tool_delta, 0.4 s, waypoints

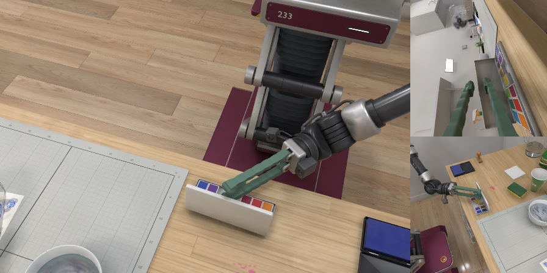R 51 657 376, -83 -3 -55, -2 100 -3, 22. Camera 729, 0 79 61, 100 0 0

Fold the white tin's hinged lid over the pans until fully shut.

R496497504481500486500
